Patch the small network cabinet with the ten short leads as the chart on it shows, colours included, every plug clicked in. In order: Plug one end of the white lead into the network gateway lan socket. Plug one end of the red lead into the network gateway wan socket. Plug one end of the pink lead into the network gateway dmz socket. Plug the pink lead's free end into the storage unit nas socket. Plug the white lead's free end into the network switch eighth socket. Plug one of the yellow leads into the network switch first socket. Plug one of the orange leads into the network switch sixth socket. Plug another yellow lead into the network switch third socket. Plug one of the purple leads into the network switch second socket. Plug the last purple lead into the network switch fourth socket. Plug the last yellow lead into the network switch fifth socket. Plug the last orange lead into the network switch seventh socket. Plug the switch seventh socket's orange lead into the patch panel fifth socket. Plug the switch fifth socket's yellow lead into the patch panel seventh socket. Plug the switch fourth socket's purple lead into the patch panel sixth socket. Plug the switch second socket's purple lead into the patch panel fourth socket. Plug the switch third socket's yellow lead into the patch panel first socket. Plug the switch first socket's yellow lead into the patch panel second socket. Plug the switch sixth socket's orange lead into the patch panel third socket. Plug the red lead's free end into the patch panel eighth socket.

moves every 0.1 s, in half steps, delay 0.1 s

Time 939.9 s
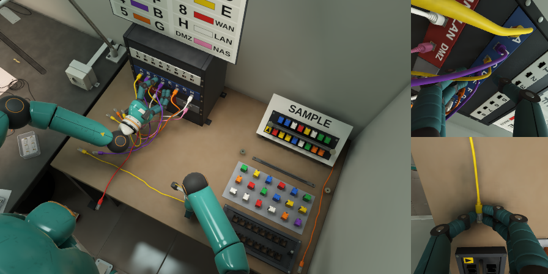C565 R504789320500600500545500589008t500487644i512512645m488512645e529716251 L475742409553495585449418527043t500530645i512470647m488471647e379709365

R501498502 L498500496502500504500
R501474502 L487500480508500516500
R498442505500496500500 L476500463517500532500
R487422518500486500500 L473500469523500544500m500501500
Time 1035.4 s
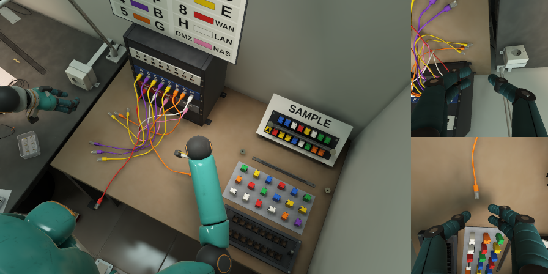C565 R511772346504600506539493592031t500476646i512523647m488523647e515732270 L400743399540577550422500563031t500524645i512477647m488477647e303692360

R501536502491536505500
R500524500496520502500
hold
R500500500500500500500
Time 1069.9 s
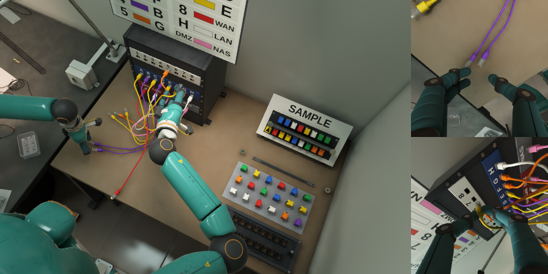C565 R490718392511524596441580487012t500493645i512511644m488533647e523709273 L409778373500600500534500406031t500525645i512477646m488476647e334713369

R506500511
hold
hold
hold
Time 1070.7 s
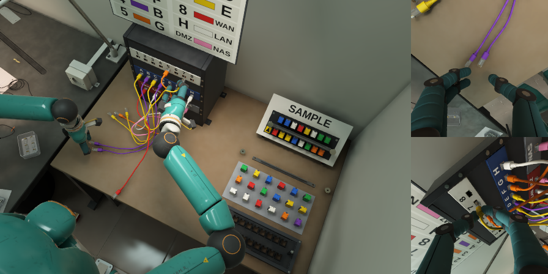C565 R492718396511524597441580487012t500493645i512511644m488533647e522709274 L409778373501600500534500406031t500525645i512477646m488476647e334713369

hold
hold
hold
R503500505501492502500
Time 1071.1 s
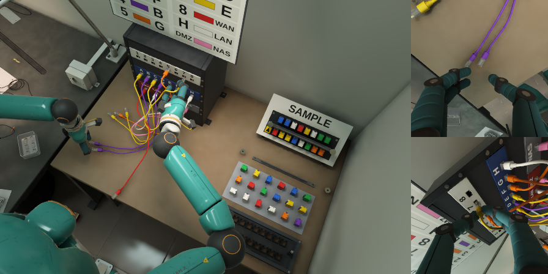C565 R492718396511524597441580487012t500493645i512511644m488533647e522709274 L409778373501600500534500406031t500525645i512477646m488476647e334713369

R504500512502486504500
R506500512502490504500
R505500509
R505496504
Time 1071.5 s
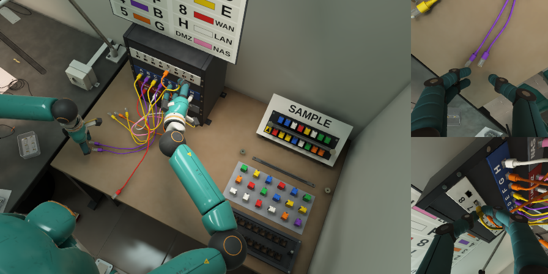C565 R493718398504523597441579484012t500493645i512511644m488533647e523708274 L409778373501600500534500406031t500525645i512477646m488476647e334713369

R504494500
R508494498
R507496501502502499500
R503500501510508497500
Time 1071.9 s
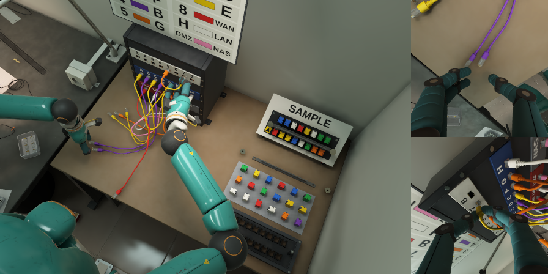C565 R494717398504523597441579484012t500493645i512511644m488533647e523707273 L409778373501600500534500406031t500525645i512477646m488476647e334713369

R497504504518516495500
R495508507521520493500
R494510510525522491500
R495512512526524489500
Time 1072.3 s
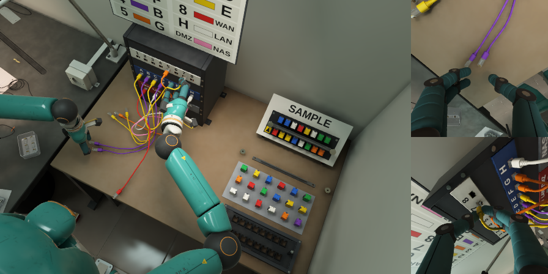C565 R493718398514513598442582498012t500493645i512511643m488533647e520717275 L409778373501600500534500406031t500525645i512477646m488476647e334713369

R495512512524524490500
R498508510515514494500
hold
hold
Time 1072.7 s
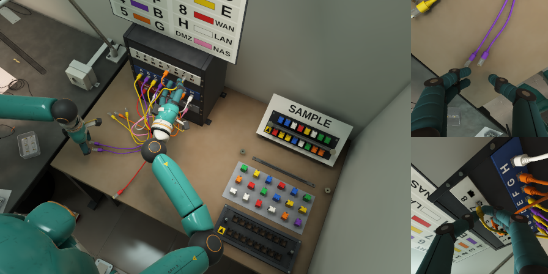C565 R492720399528496596449584518012t500493645i512511643m488533647e511731278 L409778373501600500534500406031t500525645i512477646m488476647e334713369

hold
R501502502
R499502494
R495502487
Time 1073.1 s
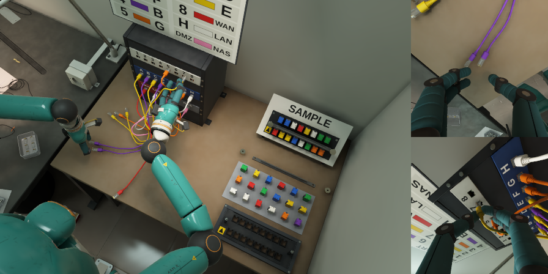C565 R492720398528496596449584519012t500493645i512511643m488533647e511731277 L409778373501600500534500406031t500525645i512477646m488476647e334713369

R492502484
R496500488492490502500
R503498496485478506500
R504494500483474507500
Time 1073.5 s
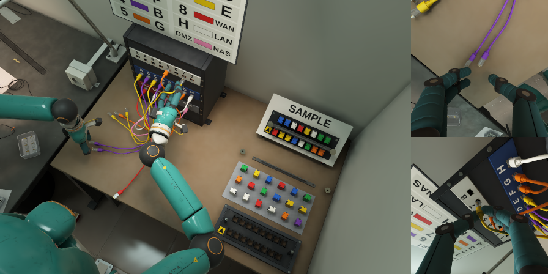C565 R491720396526498597448584515012t500493645i512511643m488533647e513730275 L409778373501600500534500406031t500525645i512477646m488476647e334713369

R504496500481474508500
R504496498481472508500
R504496498481472508500
R504496500481472508500
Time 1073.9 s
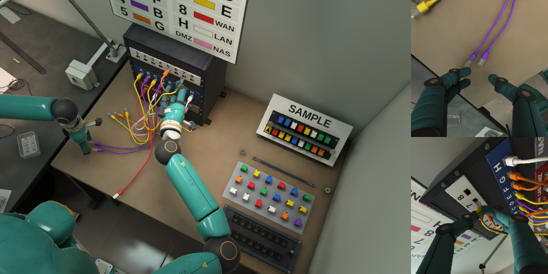C565 R491719396503514599442581491012t500493645i512511643m488533647e523713271 L409778373501600500534500406031t500525645i512477646m488476647e334713369

R506496499481476508500
R506496499488486504500
R502498499496494502500
hold
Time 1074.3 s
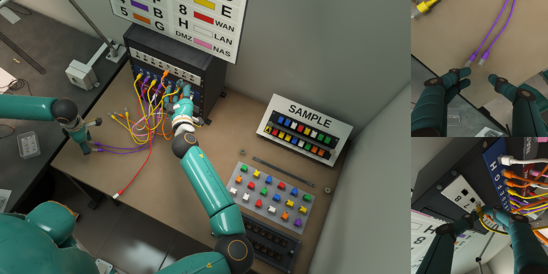C565 R492718396488523597441577475012t500493645i512511643m488533647e526701270 L409778373501600500534500406031t500525645i512477646m488476647e334713369

hold
hold
hold
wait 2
R500496509500514496500
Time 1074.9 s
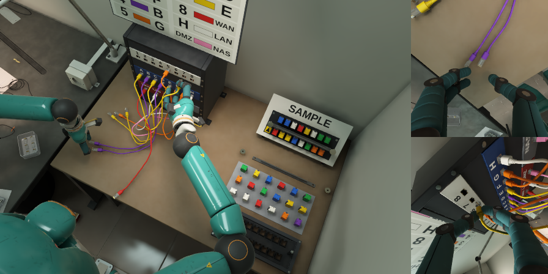C565 R492718396488523597441577474012t500493645i512511643m488533647e526701270 L409778373501600500534500406031t500525645i512477646m488476647e334713369

R500494518501526493500
R501494515502520495500
R505496509
R506496503500502500500
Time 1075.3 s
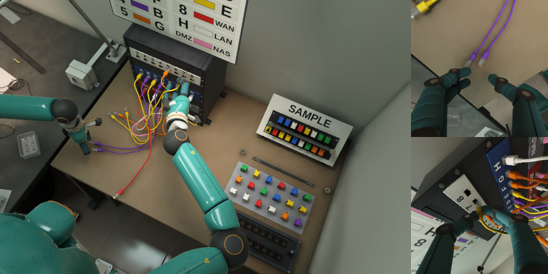C565 R492718398500523597441579482012t500493645i512511643m488533647e523705274 L409778373501600500534500406031t500525645i512477646m488476647e334713369

R506496499
R508496498
R506496499502502499500
R503498501510508497500
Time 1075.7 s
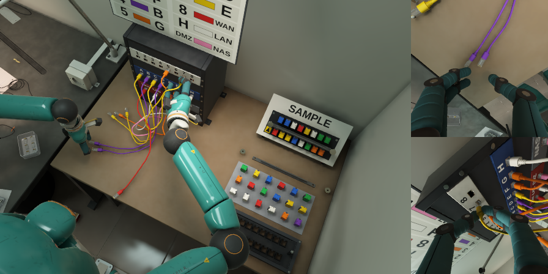C565 R493717398501523597441579482012t500493645i512512643m488533647e524705274 L409778373501600500534500406031t500525645i512477646m488476647e334713369

R499502503518516495500
R494506505523520492500
R493508508525522491500
R494510510527524491500
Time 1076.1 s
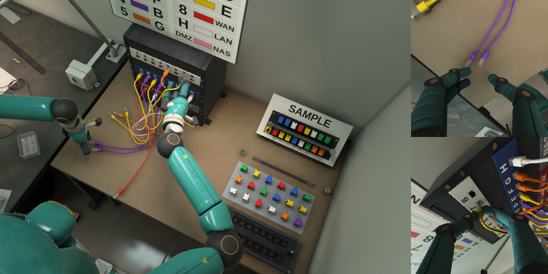C565 R493718399511513599443582496012t500493645i512512643m488533647e520715275 L409778373501600500534500406031t500525645i512477646m488476647e334713369

R494508510524522490500
R497504508515514494500
hold
hold
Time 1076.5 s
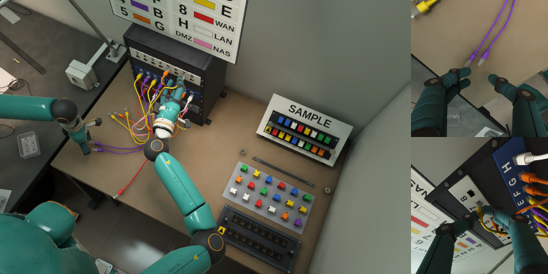C565 R492719400526497597449584517012t500493645i512512643m488533647e512729278 L409778373501600500534500406031t500525645i512477646m488476647e334713369

R502500504502500499500
R503500505
R505502506507498496500
R508504507511494492500
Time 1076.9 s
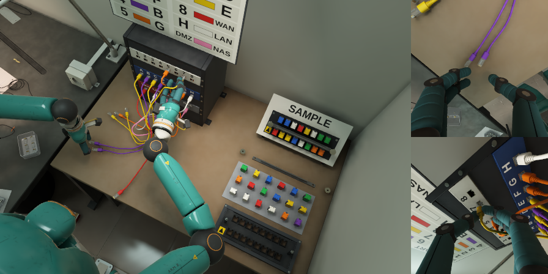C565 R492719400526495597449584518012t500493645i512512643m488533647e511730277 L409778373501600500534500406031t500525645i512477646m488476647e334713369

R512504510
R512500514504498498500
R513500516
R515500515
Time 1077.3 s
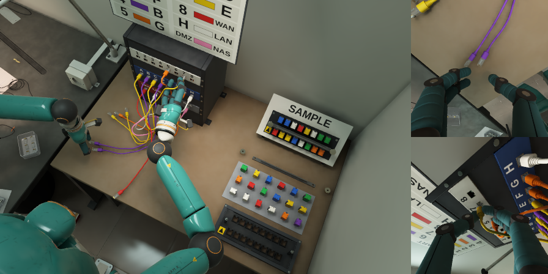C565 R492720400522490597451585520012t500493645i512512643m488533647e511731277 L409778373501600500534500406031t500525645i512477646m488476647e334713369

R515500515
hold
hold
R516500514
R519498515
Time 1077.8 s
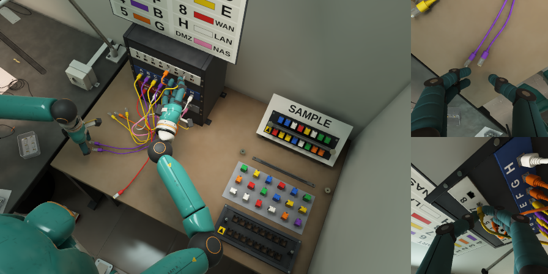C565 R493720401522490597451585520012t500494644i512512643m488533647e511731277 L409778373501600500534500406031t500525645i512477646m488476647e334713369

R521498518
R523498522
R524502524
R525502525
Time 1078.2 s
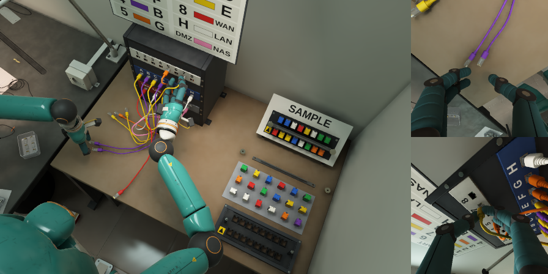C565 R493719401522490597451585520011t500494644i512512642m488533647e511731277 L409777373501600500534500406031t500525645i512477646m488476647e334713369

R524502524
R523500522
hold
R522500520
R510502511
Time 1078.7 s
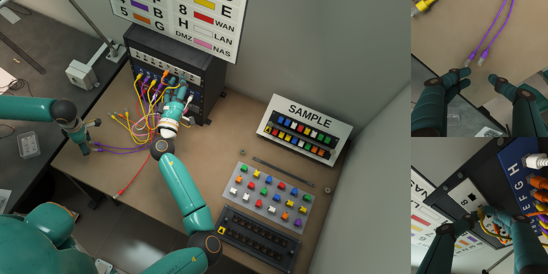C565 R494719402522490597451585520010t500495644i512512641m488533647e511731277 L409777373501600500534500406031t500525645i512477646m488476647e334713369

R499502498
R495502496
R494502492
R494500492
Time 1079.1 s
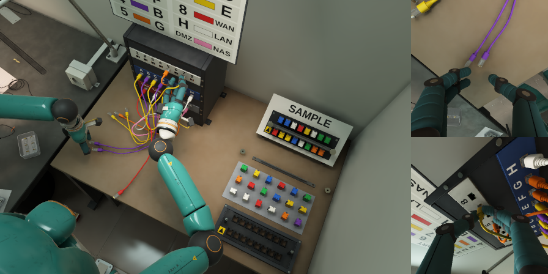C565 R493720402523490597451585521011t500494645i512512643m488533647e511731277 L409778374500600500534500406031t500525645i512477646m488476647e334713369

hold
hold
Rt500483500i500512499m500513500
Rt500487498i500514501
Rt500489495i500514500
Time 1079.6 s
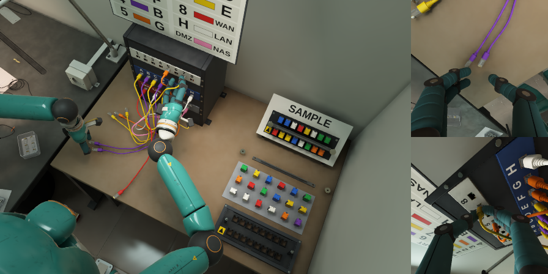C565 R493720401523490597451585521021t500488645i512515643m488538647e511732277 L409778373501600500534500406031t500525645i512477646m488476647e334713369

Rt500488499i500518501
Rt500492502i500521502
Rt500495504i500521502
Ri500513502
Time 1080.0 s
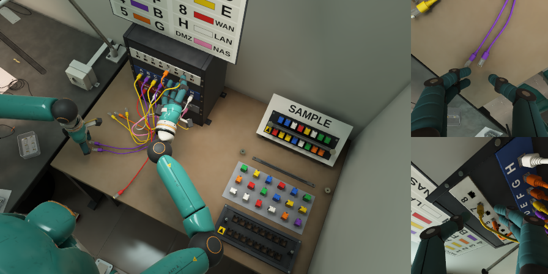C565 R493720400523490597451585521051t500474644i512541645m488544647e511732276 L409778373500600500534500406031t500525645i512477646m488476647e334713369

hold
hold
L497502499500514500500t500496500i500504500m500505500
L492506497500530500500
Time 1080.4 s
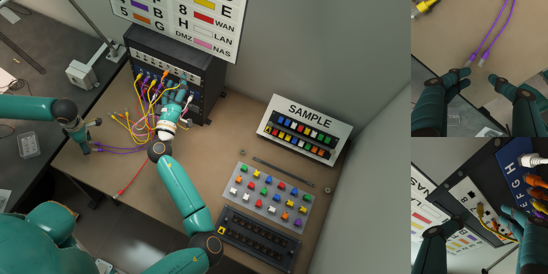C565 R493720400523490597451585520054t500474646i512546646m488544647e511732276 L409778373500600500530500405030t500524645i512478646m488477647e334713369

L490508498498536501500t500496500
L492508497498536501500i500501500
L494508497500536500500t500495499i500504500m500504499
L491512496500536500500t500499500i500501500m500501500
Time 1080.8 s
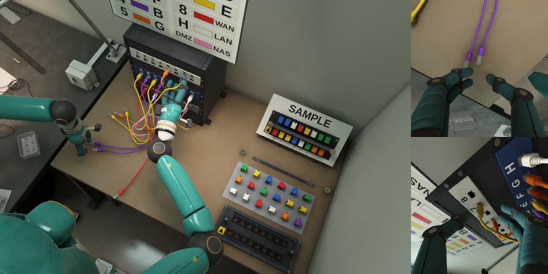C565 R493720400523490597451585520054t500474646i512546646m488544647e511732276 L407779373500600500507500400022t500520645i512481646m488481647e333713369

L494530497500524500500t500496499i500503499m500504499
L497546499500510500500t500501501i500499501m500499501
L500544500i500499501
L500530500t500502501
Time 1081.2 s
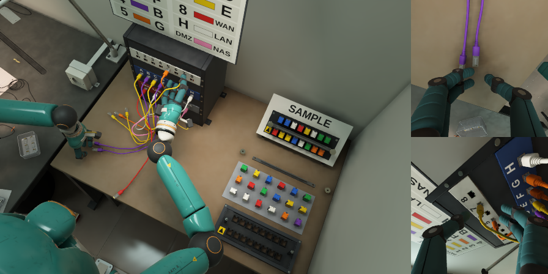C565 R493720400523490597451585520054t500474646i512546646m488544647e511732276 L406788372500600500492500400019t500518645i512482647m488482647e333717368

L500514500m500499500
Li500499500
hold
Lt500501500
Lm500499500
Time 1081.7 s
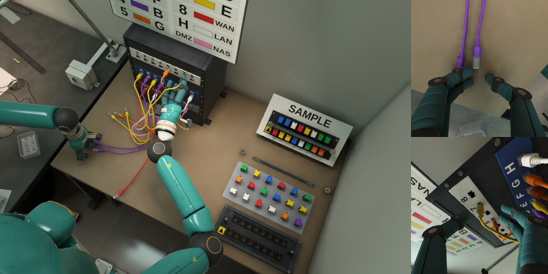C565 R493720400523490597451585520054t500474646i512546646m488545647e511732276 L406789372500600500492500400020t500519645i512482646m488482647e333717368

L505504502i500499501
L513500504i500498501
L520500508
L520500508
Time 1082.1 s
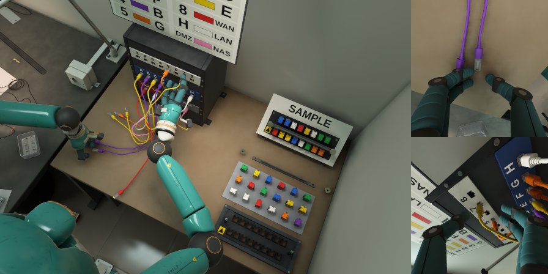C565 R493720400523490597451585520054t500474646i512546646m488545647e511732276 L409789373500600500492500400020t500520645i512483646m488481646e335718368

L519500506
L521500505i500497501
L522502502
L520502499
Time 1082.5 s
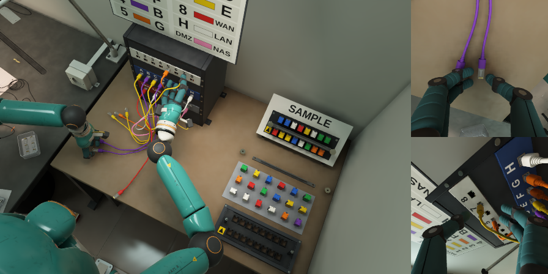C565 R493719400523490597451585520054t500474646i512546646m488545647e511732276 L412789374500600500492500400021t500520645i512482647m488481646e338718368

L512502498
hold
hold
L499502498500504500500t500496500i500503500m500504500
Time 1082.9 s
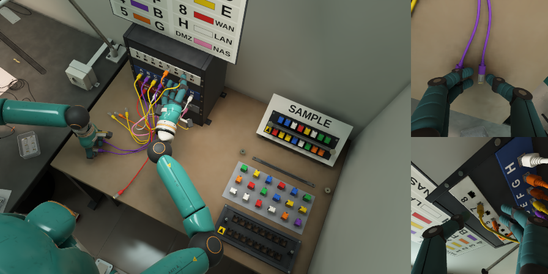C565 R493719400523490597451585521054t500474646i512546646m488545647e511732276 L414789374500600500492500400021t500520645i512481647m488481646e341719368

L500502496t500495500i500505500m500505500
Lm500505500
Lt500495500i500505500m500505500
L499502498t500495500i500505500m500505500
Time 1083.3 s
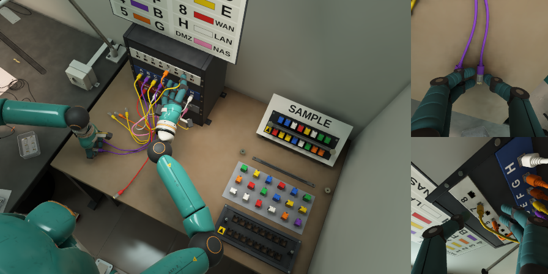C565 R493720400523490597451585521054t500474646i512546646m488545647e511732276 L415789373500600500490500400011t500514645i512485647m488486647e341719368

Lt500495500i500505500m500505500
Lt500499500i500501500m500501500
Lt500496498i500503498m500503498
Lt500492496i500506497m500506497
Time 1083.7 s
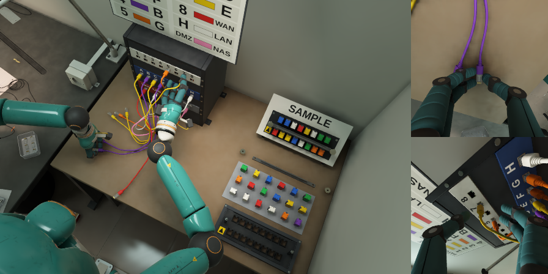C565 R493720400523490597451585520054t500474646i512546646m488545647e511732276 L415788373500600500490500400009t500513646i512487647m488488647e340719368

Lt500490496i500508497m500508497
Lt500491496
L500502500500502500500
hold
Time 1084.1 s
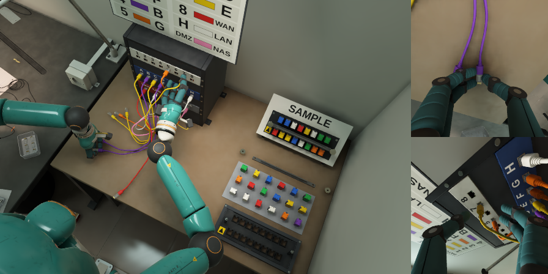C565 R493720400523490597451585520054t500474646i512546646m488545647e511732276 L415789373500600500490500401007t500512645i512487646m488488647e341719368

hold
hold
Rt500495500i500495500m500496500
Ri500488500m500488500
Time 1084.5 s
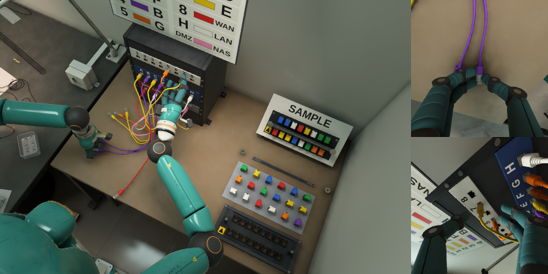C565 R493719400523490597451585520054t500474646i512546646m488545647e511732276 L415789373500600500490500401007t500512645i512487646m488488647e341719368

Rt500496500i500488500
Ri500488500m500488500
Rt500506499i500498500m500499499
Rt500518495i500492499m500491498
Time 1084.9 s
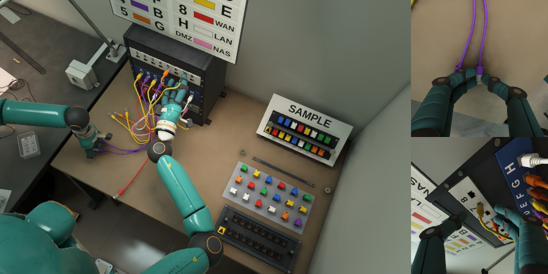C565 R493720400523490597451585520046t500470646i512533646m488532647e511732276 L415789373500600500490500401007t500512645i512487646m488488647e341719368

Rt500502500i500498500m500498500
Rt500494501i500496500m500497500
R498500496498500496500m500500501 L500496500
R491500478491500482500t500494501 L500464500500506500500
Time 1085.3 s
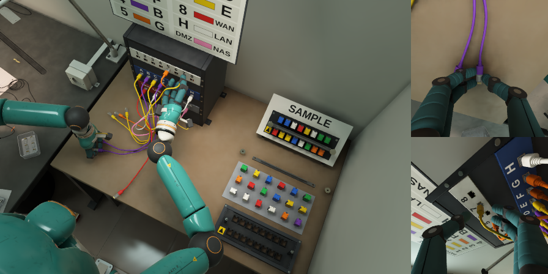C565 R492720400523490597452585520040t500472645i512529646m488529646e511731276 L414788373500600500490500401007t500512645i512487646m488488647e340719368

R485500458483500468500 L503428501500516500500
R492500459479500455500 L518412495500536500500
R500504470472500447500 L533414485498554501500
R505504479470500443500 L551420480498562501500
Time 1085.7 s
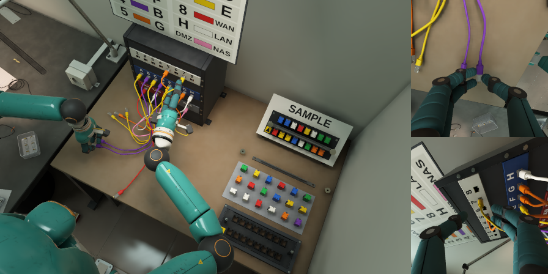C565 R490720392521499598482598505042t500470646i512529646m488529647e519721273 L418771372500600500465500406007t500512645i512487646m488488647e343710371

R504504482470500443500 L564426476498564501500
R504504482471500445500 L570430475498566501500e573458505
R507502478471498445500 L568432475498564501500e570456500
R515506456474498450500 L558442477500554500500
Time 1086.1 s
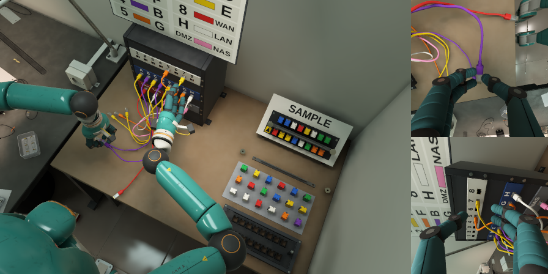C565 R492721388523511597524596483042t500470646i512529646m488529647e524706273 L432755366500600500425499434007t500512645i512487646m488488647e358701372

R521510433481500465500 L546452480500544500500
R513510417499500498500 L526474489500526500500
R499504408517500532500
R487504403525500552500 L500500500
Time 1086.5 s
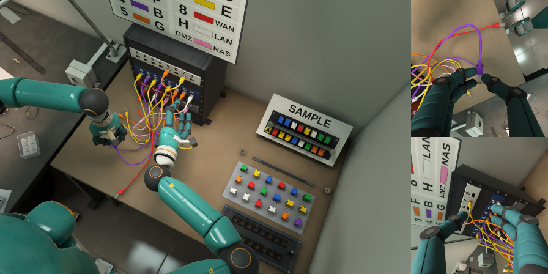C565 R494723371523512596528594481042t500470646i512529646m488529647e529704259 L439749363499600500412500452007t500512645i512487646m488488647e365697371

R478504406527500556500
R464516419522492554500
R450536438514482549500e498544440
R434558465508470541500e492544459
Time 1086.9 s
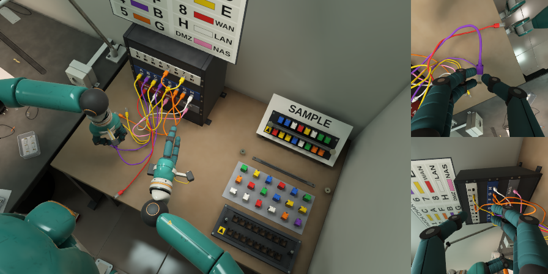C565 R488725354516505599493600496042t500470646i512529646m488529647e531712246 L439749363500600500413500451007t500512645i512487646m488488647e365697371

R426576487500462534500
R422584498498458530500
R421586501497456529500
R420582501497454529500
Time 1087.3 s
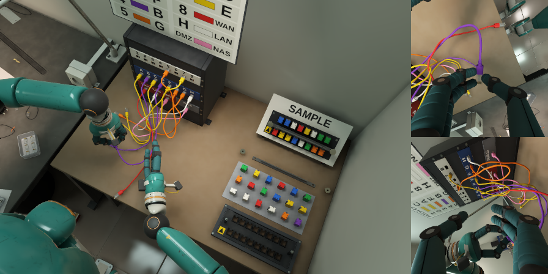C565 R468744351482505598467594490042t500470646i512529646m488529647e526727238 L439749363500600500413500451007t500512645i512487646m488488647e365697371

R420574506497454529500
R428552522496460527500
R442524535495470521500
R467506527497482511500
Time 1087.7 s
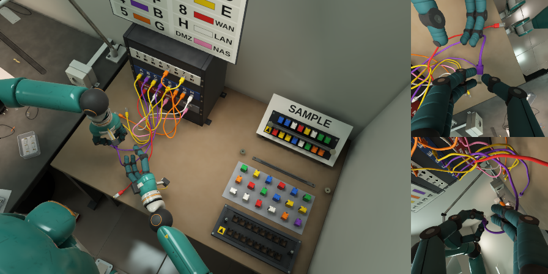C565 R452756356454501589454585476042t500470646i512529646m488529647e513747238 L439749363500600500413500451007t500512645i512487646m488488647e365697371

hold
hold
hold
hold
